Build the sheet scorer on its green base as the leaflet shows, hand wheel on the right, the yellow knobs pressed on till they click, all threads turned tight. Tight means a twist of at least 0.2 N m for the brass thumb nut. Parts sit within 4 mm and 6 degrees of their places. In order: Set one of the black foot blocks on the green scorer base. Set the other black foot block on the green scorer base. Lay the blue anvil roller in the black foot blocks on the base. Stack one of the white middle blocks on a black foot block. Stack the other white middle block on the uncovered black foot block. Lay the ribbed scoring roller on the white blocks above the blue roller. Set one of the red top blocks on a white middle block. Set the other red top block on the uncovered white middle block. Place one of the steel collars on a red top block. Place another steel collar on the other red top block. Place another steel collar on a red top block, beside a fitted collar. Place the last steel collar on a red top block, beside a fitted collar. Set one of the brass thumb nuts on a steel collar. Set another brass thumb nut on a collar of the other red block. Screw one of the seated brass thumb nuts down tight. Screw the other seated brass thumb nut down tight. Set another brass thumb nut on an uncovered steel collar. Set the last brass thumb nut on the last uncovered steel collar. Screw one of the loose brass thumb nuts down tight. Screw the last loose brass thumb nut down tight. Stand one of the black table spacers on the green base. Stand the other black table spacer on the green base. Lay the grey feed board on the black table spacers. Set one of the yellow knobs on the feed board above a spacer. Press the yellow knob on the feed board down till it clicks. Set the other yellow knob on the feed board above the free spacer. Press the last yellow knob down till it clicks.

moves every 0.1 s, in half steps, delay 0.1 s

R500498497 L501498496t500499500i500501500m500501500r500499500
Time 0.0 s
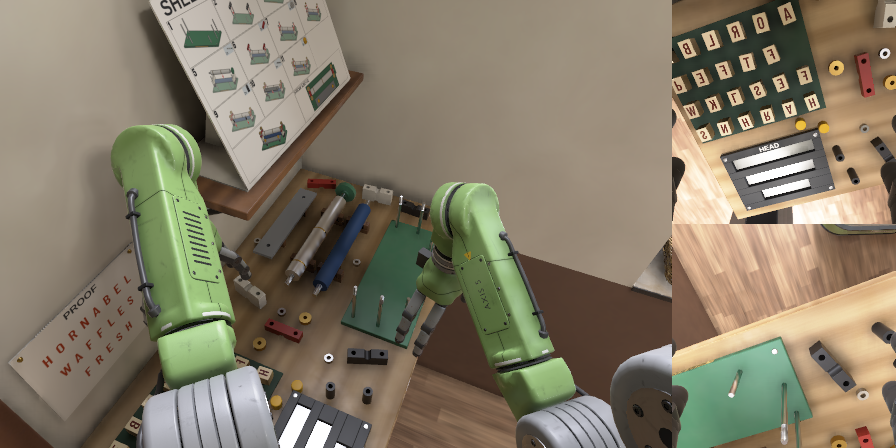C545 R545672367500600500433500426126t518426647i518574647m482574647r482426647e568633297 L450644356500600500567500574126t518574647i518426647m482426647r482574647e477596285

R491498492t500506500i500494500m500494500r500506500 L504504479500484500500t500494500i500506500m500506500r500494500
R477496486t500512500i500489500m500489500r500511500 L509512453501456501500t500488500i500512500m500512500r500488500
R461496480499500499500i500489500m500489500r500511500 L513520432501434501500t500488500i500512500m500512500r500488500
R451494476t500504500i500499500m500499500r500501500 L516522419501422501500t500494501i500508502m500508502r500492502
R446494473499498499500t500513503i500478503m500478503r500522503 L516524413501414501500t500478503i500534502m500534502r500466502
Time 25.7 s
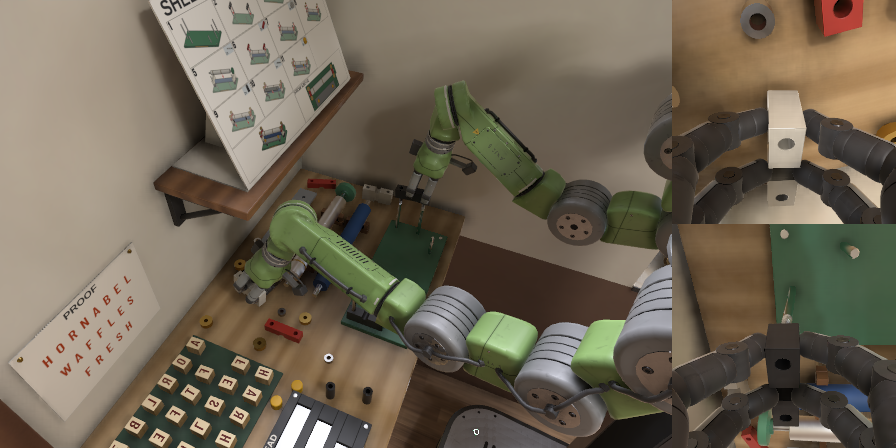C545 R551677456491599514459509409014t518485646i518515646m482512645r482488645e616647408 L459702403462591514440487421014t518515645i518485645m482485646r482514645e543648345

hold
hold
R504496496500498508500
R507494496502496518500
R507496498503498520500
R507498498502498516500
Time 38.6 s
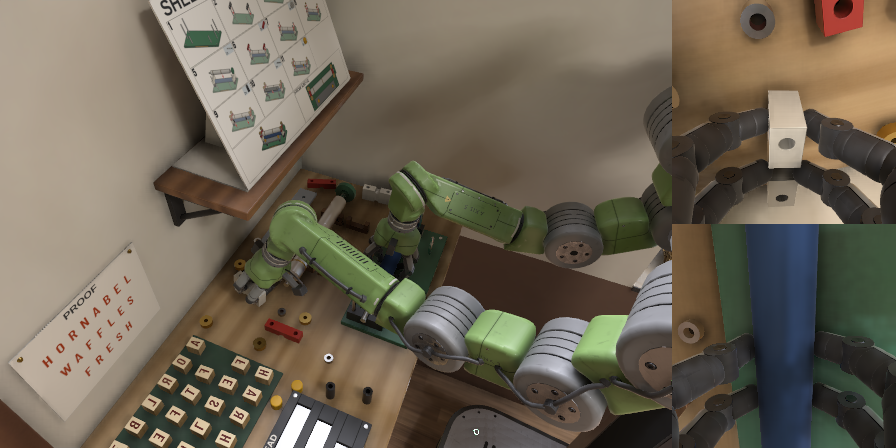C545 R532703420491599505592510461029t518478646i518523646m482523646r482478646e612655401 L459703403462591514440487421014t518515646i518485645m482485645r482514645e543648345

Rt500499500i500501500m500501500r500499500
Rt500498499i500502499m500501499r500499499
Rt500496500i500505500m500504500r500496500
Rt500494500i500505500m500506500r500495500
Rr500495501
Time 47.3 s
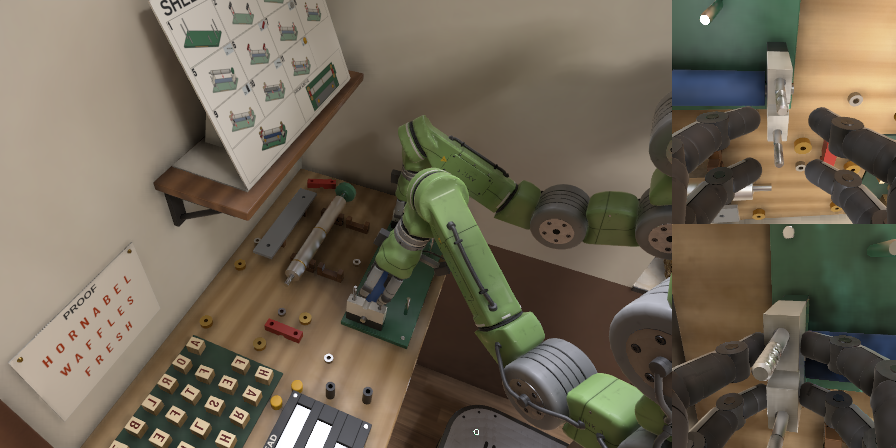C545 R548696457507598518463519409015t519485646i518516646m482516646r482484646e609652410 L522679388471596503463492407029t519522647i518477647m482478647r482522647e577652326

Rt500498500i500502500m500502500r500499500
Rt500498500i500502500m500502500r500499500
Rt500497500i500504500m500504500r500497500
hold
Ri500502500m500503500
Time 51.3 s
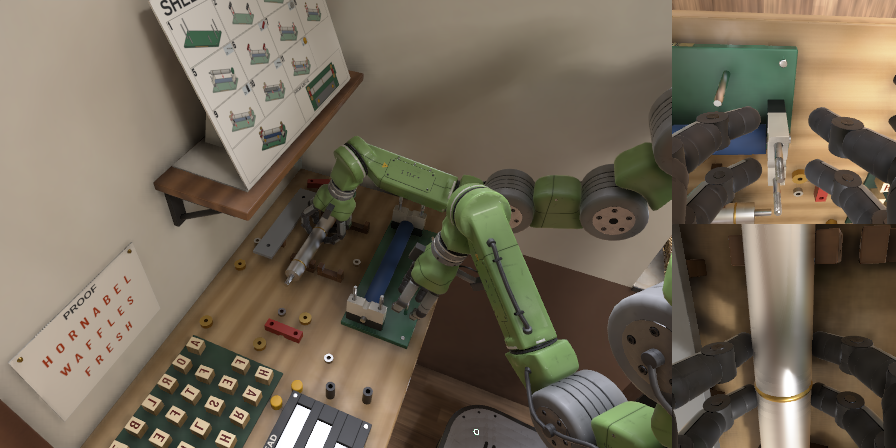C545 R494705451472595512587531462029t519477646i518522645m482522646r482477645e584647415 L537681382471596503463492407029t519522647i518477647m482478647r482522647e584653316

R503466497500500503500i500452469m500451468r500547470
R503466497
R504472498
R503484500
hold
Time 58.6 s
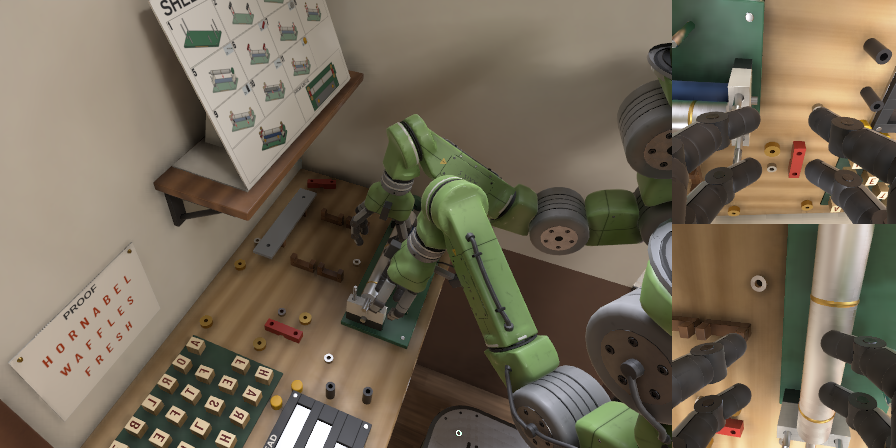C545 R519681419484599497594514469045t518470647i518531647m482531646r482470647e601647402 L521674376470595501470492405029t519522647i518477647m482478647r482522647e573650315

B532517523
B519510514
hold
hold
hold
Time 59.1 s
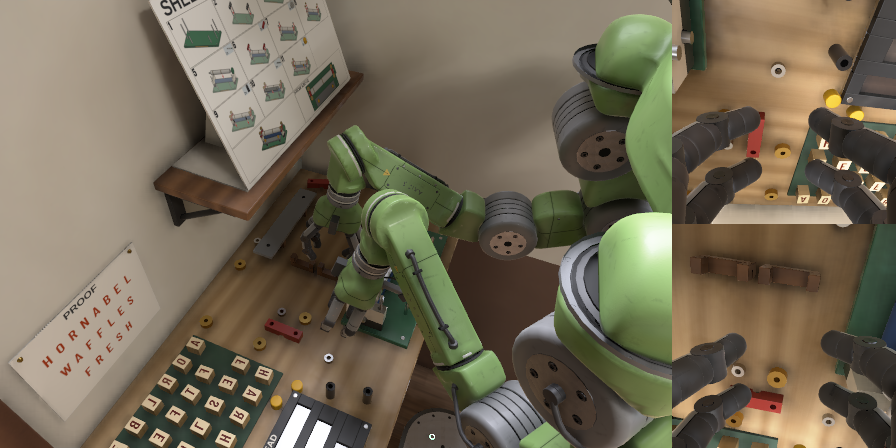C545 R500681411485599497596514475045t518470647i518531647m482531646r482470647e581647399 L505675368471596500475492403029t519522647i518477647m482478647r482522647e560649310

hold
hold
hold
hold
hold
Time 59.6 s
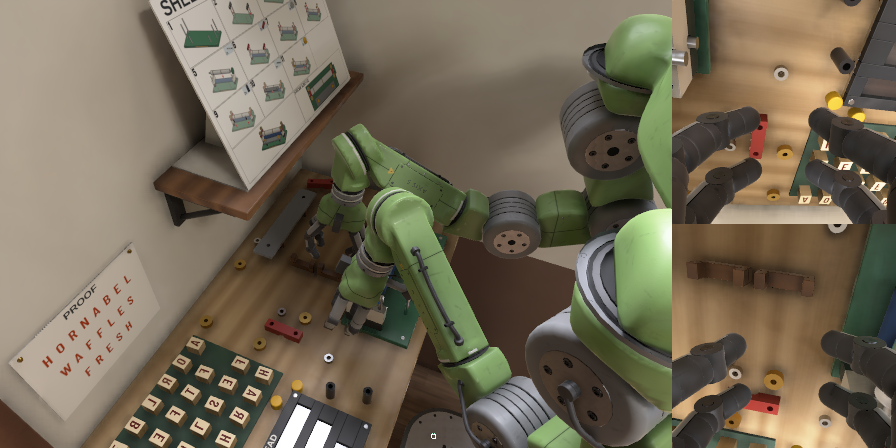C545 R500682412485599496596514475045t518470647i518531647m482531646r482470647e581647400 L505675369471596499475492403029t519522647i518477647m482478647r482522647e560650311

hold
hold
R499504521506522500500 L487510505498520496500
R497508544511546503500t500497500i500502500m500503501r500497500 L471522511497542489500t499502500i500498500m500498500r500502500
R496508554513558504500t500492500i500508500m500508501r500492500 L464526515498554487500t499508500i500492500m500492500r500508500
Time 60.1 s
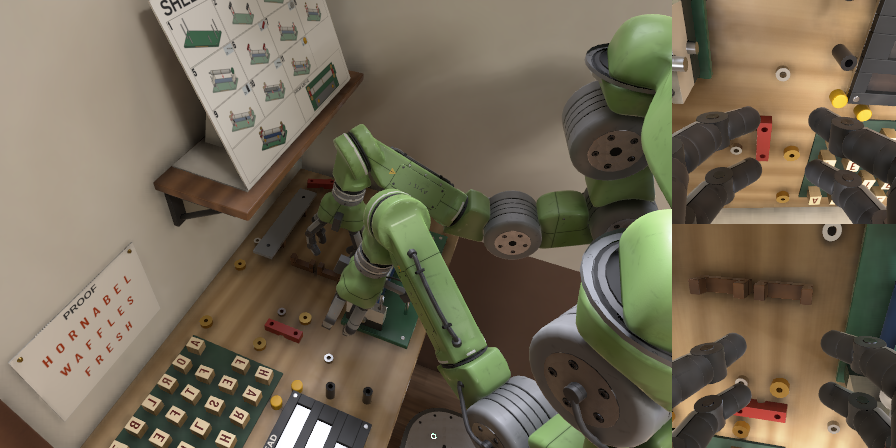C545 R501682415484599501592515464045t518470647i518531647m482531646r482470647e581648400 L504676370473596502465492407029t519522647i518477647m482478647r482522647e559650311

R494508555513562504500t500486500i500514500m500513500r500486500 L462526516500560489500t500513500i500487500m500487500r500513500
R499506557514562505500t500483500i500518500m500517500r500483500 L462526516501562490500t500517500i500483500m500483500r500517500
R501506557514564508500t500486500i500515500m500515500r500485500 L464524515503562491500t500518500i500482500m500481500r500519500
R503508558514564511500m500510500 L465524514506562494500t500518500i500481500m500480500r500519500
R503510561514564514500 L462524514508562494500t500515500i500484500m500484500r500516500
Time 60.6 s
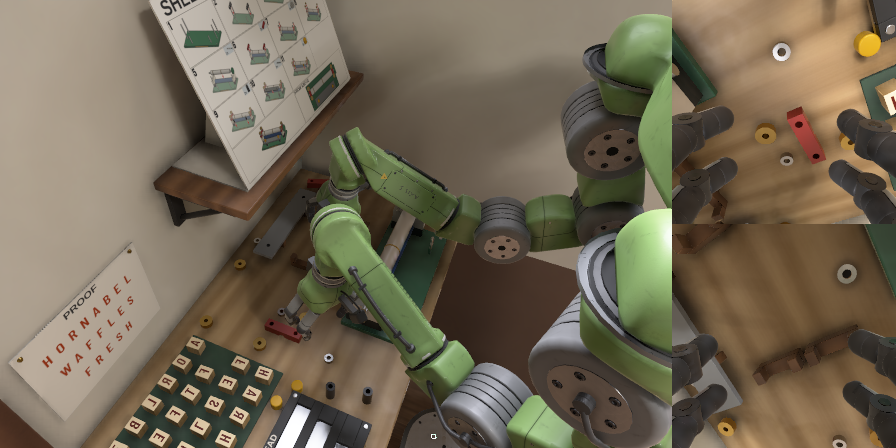C545 R500684432486596522555526421082t518451647i518549647m482549647r482451647e578652401 L493684374488598513419498441068t518543647i518458647m482459647r482542647e552651316

R503512561513564518500 L461522515510562496500i500490499
R504514562512564520500 L461520515511562497500
R509514563512564522500 L461522515514562500500
R509514563512562525500 L461522515516560501500
R509514563512562528500 L465526514517558502500
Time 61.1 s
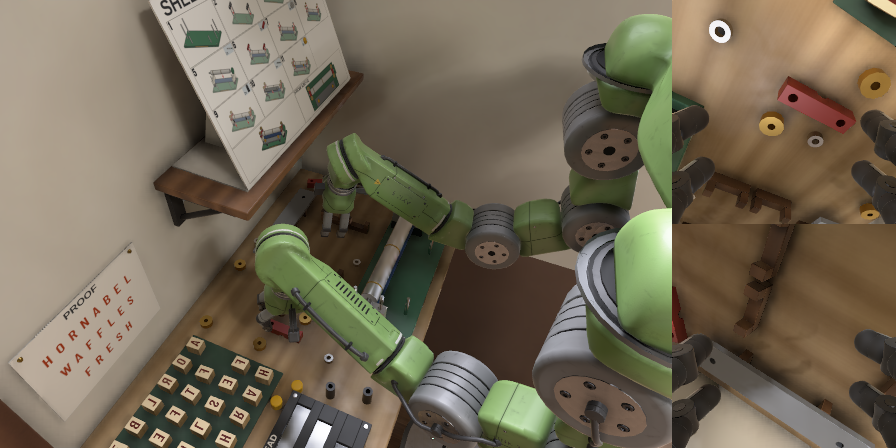C545 R500688450488590541495540409086t518449647i518551647m482551647r482449647e577658403 L482691379504597526400505497093t518555647i518446647m482446647r482554647e542650319

R506514564512562531500 L468528513517556502500
R503512564512562534500 L478530515516546504500
R500512564512562536500 L488530513511532505500
R497508564509560539500 L497520506507516504500
R494506561509560542500 L501504501
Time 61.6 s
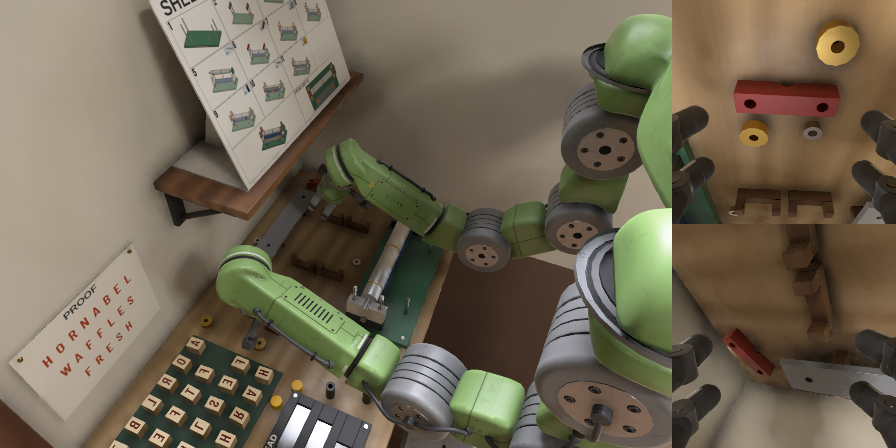C545 R500692469490582556434537434086t518449647i518551647m482551647r482449647e575663405 L476699383514593534408500538093t518555647i518446646m482446647r482554647e533650322

R489506561509560542500
R483508564509560542500
R476512568512558539500
R473520571512554534500
R480528564512544522500
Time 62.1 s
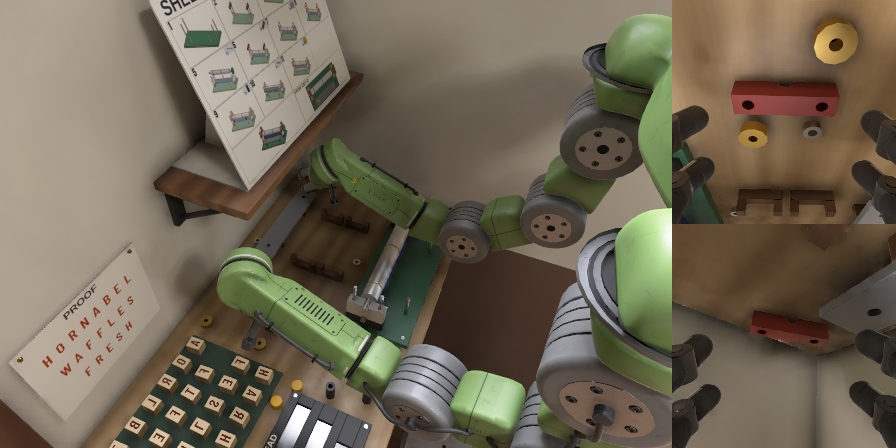C545 R495695488495574568402508484086t518449647i518551647m482551647r482449647e567664411 L476699383514593535408499539093t518555647i518446646m482446647r482554647e533651322

R490532551510530512500
R496520527506514506500
R502504507
hold
hold
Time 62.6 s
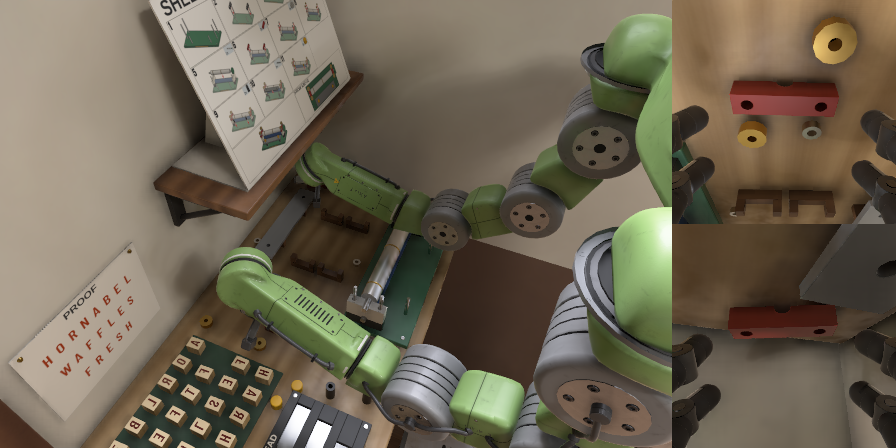C545 R493700497502570572400499504086t518449647i518551647m482551647r482449647e560661417 L476699383514593535408499539093t518555647i518446646m482446647r482554647e533651322

hold
hold
R499500499
L500500497
R500498497
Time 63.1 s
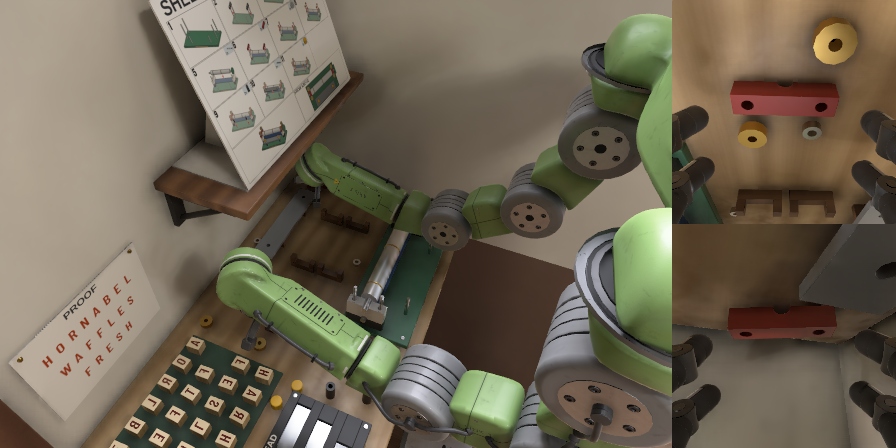C545 R492700497502570572400499503086t518449647i518551647m482551647r482449647e560661417 L476699383514593535408499539093t518555647i518446646m482446647r482554647e533651322

hold
L501498499
hold
R503506506501502499500 L503508503499502499500
R505518518 L507524510
R505524527 L509534514
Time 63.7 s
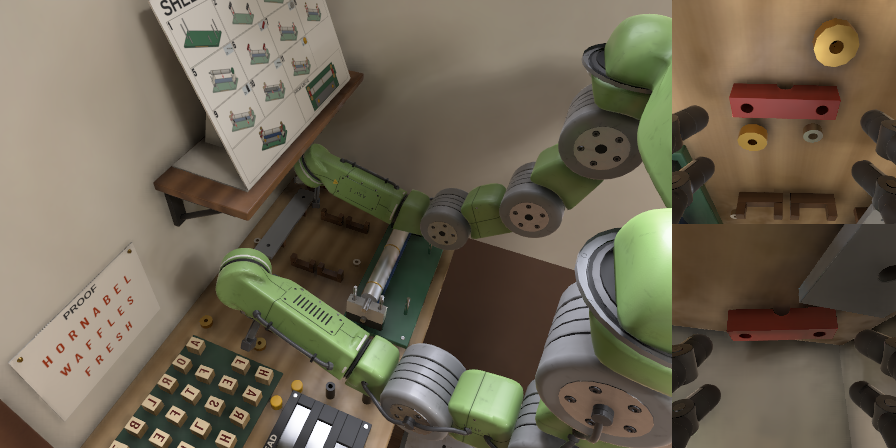C545 R492701498503569572400500504086t518449647i518551647m482551647r482449647e559661417 L476701384515593534408500539093t518555647i518446646m482446647r482554647e533651322

R505524527 L507536513
R505518521t500508500i500496500m500495500r500505500 L506528508t500493500i500506500m500504500r500495500
R503510511t500514500i500490500m500490500r500510500 L504514504t500488500i500512500m500510500r500490500e497498503
Ri500489500m500489500r500511500 L503504500t500488500i500512501m500511500r500489500
R503500497t500498500i500500499m500494500r500506500 Li500512500m500511499r500489499
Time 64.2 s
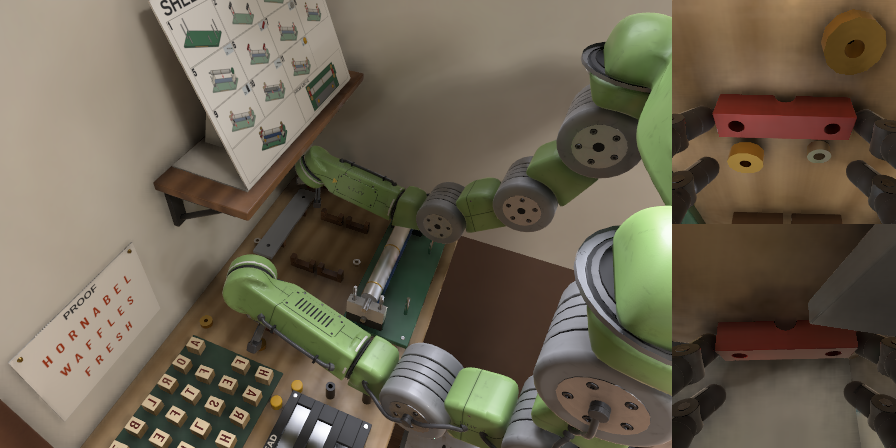C545 R493707504503569572400500504076t518456647i518549647m482546647r482455647e558660420 L477708387515593534408500539078t518547647i518452646m482451647r482548647e533653324

R503500497t500500499i500491500m500495500r500505500 Lt500506500i500502500m500500499r500500499
Rt500507499i500481499m500488499r500512499 Lt500499500i500510500m500506500r500494500
Rt500515498i500476498m500482497r500518497 Lt500491499i500518498m500513499r500487499
Ri500479498 Lt500484499i500522498m500520498r500480498
Rt500523497i500473496m500484496r500516496 Li500520498
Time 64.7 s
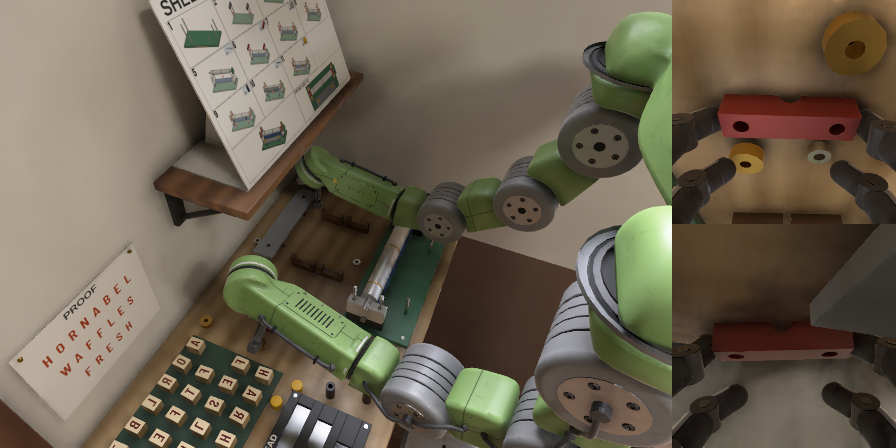C545 R493707504503569572400500504075t518454646i518545647m482529645r482471645e558660420 L477708387515593534408500539075t518548647i518457647m482464646r482536646e533653323

Lt500477497i500527495m500516496r500483496
R501496499i500472495 Li500528495m500511497
R501494499t500521497m500498500r500502500 L501494499
R501488499 L501488499t500480498m500503500r500498500
R503478497 L501480499
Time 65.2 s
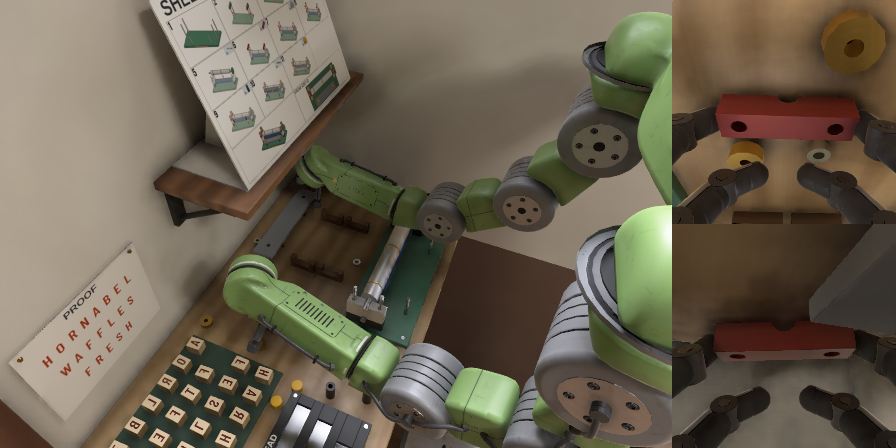C545 R493706504503569572400500504074t518456646i518546647m482517642r482483642e558660420 L477707387515593534408500539074t518546647i518457647m482483642r482516642e533652323

R503478497t500520498i500473496m500501501r500499501 L503480497
Rt500519498i500474496m500502501r500498501 L503488497
R501496499t500518498i500475497m500503501r500497501
Rt500517498
Ri500476497m500503500r500497500
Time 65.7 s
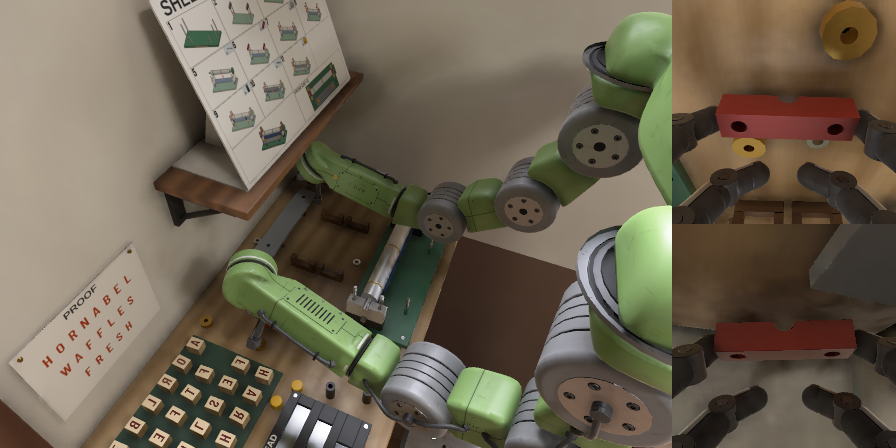C545 R493703504503569572400500504074t518456646i518546647m482520644r482481644e558660420 L477704387515593534408500539074t518547647i518457647m482483643r482517643e533652323

R514490488500504500500t500518498i500474496m500501500r500499500 L514488497
R537474469503510500500t500520497i500472495m500497499r500503499 L538470492500502500500
R558462453503514500500i500471495 L559452490
R569458447504514498500m500496499 L572440488
R572454447504512498500 L576438490
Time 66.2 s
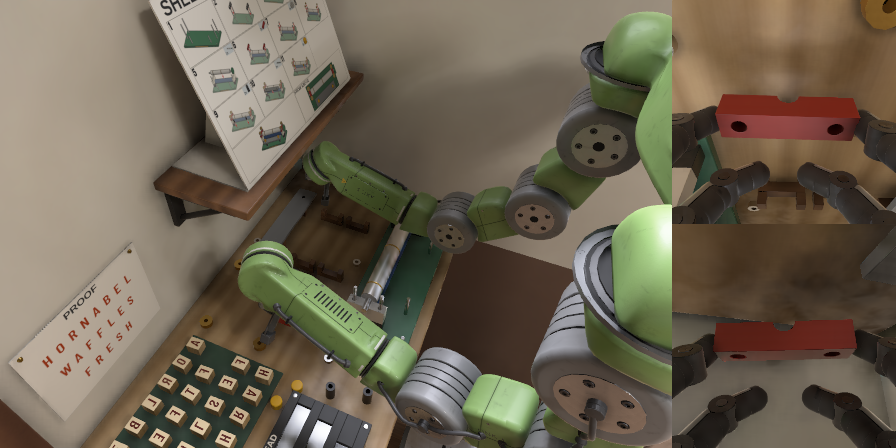C545 R502698497508568573401500511074t518456646i518546647m482519643r482482643e563663416 L486697386515593534408500540074t518546647i518457647m482483643r482517643e538652321

R572454447503512497500i500472496m500501500r500499500 L575438497
R571454449503510497500t500518498i500474497m500502501r500498501 L575440505500502497500
R571452449501510496500t500517498i500476497m500504501r500496501 L577444512
R569450447501512496500m500504501 L577452518
R569452445501514496500m500502500r500498500 L577460524
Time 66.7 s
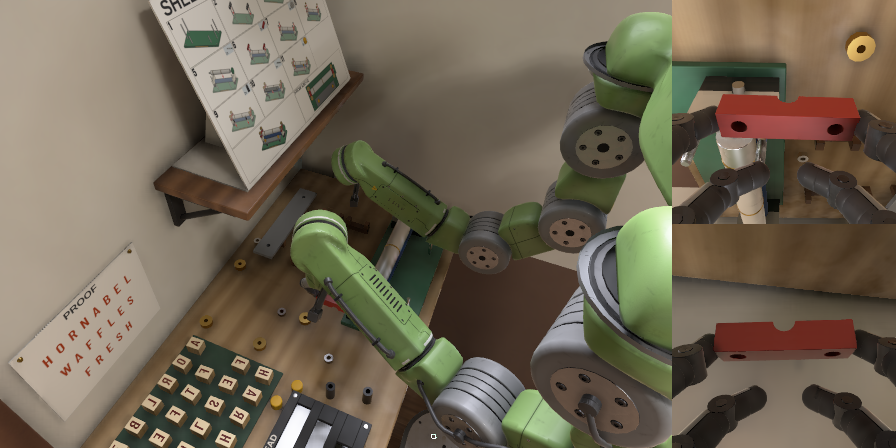C545 R522685484516566573402501520074t518456646i518546647m482520644r482480644e577667407 L507681387515593534409500540074t518546647i518457647m482483643r482517643e550649316

R569456442500514497500t500519498i500472496m500498500r500502500e518500487 L568474524500500500500e520492497
R568460438499516501500t500520498i500471496m500496499r500504499 L551490519500498500500
R566470436499518501500i500471495 L533500512
R565480435497520503500
R555492442496518504500i500472496m500501500r500500499 L503500500501500499500
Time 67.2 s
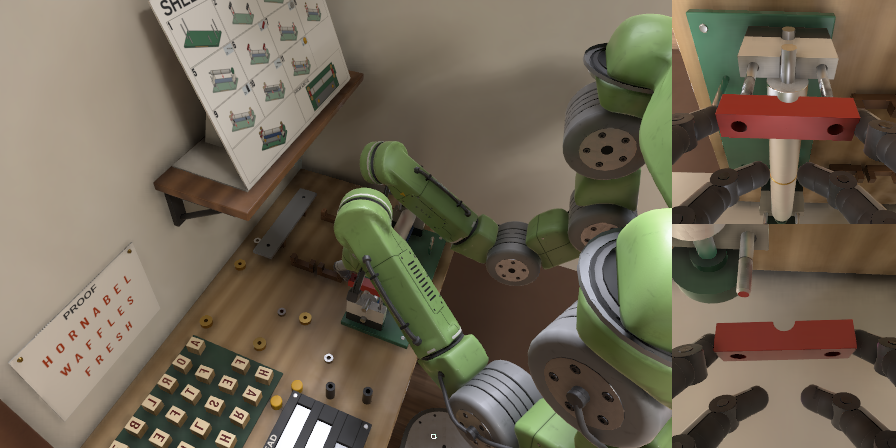C545 R541675468525567570406501533074t518456647i518546647m482518643r482482643e588667400 L521677393515593534408500540074t518546647i518457647m482483643r482517643e555649315

R541504457494512503500t500518498i500474497m500502501r500498501
R526508472494506500500t500517498i500475497m500503501r500496501
Rr500497501
Rt500518498i500474496m500501500r500499500
R503500500499502499500t500520497i500472495m500498499r500502499
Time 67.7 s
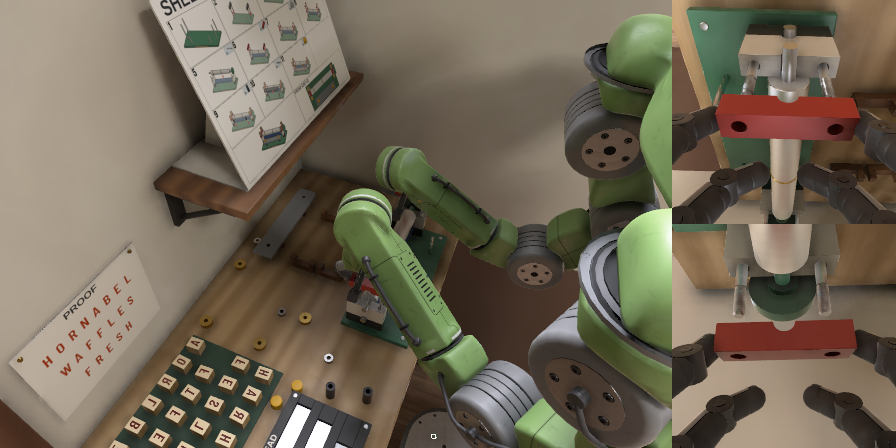C545 R549676460528570565408500540074t518456647i518546647m482520644r482479644e597665397 L521677393515593534408500539074t518546647i518457647m482483643r482517643e555649315

Ri500471495m500497499r500503499
Rr500503499
hold
hold
R503498497t500519498i500473496m500502501r500498501 L503498497
Rt500518498i500474497m500503501r500497501e513482495
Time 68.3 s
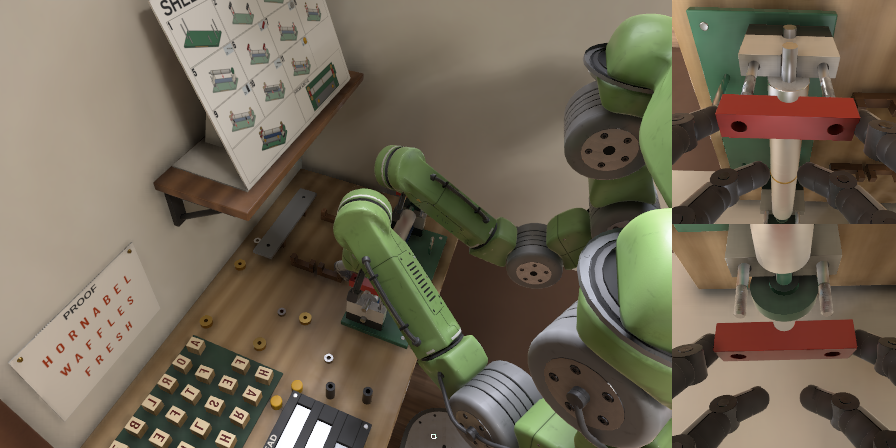C545 R549676460529570565408501540074t518456646i518546647m482518643r482482643e596665397 L521677393515593534408500539074t518546647i518457647m482483643r482517643e555649315

Rt500517498i500475497m500504501r500496501e513482495
Ri500476497r500497501e508488497
Rt500518498i500474496m500501500r500500501
R501500499501500501500t500520497i500471495m500497499r500504499
R500504497m500496499 L500504500497500500500
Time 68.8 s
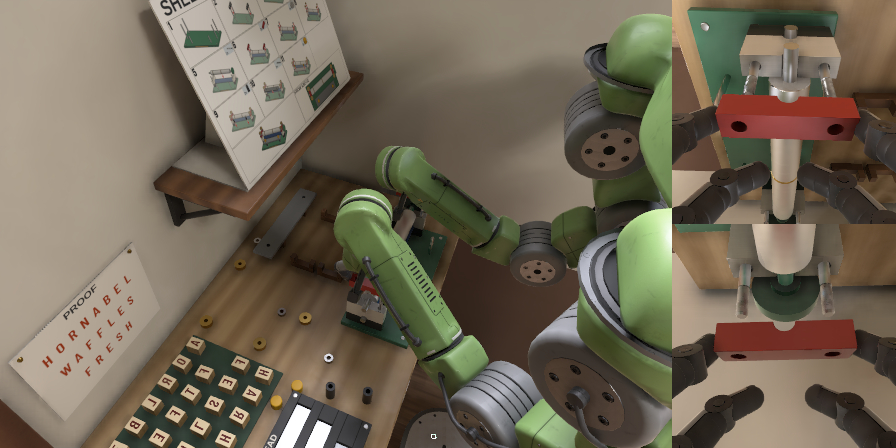C545 R549676459529570565408501540074t518456646i518546647m482521644r482479644e597663396 L521677393515593534408500539074t518546647i518457647m482483643r482517643e555649315

R500508497503500500500 L500508500494500500500
R500506497i500472496m500499500r500501500 L500508500
R500506497t500518498i500473497m500502501r500498501 L501506499
R503506497t500517498i500475497m500504501r500496501 L503506497
R503504497t500515498i500477497m500505501r500494501 L503506497
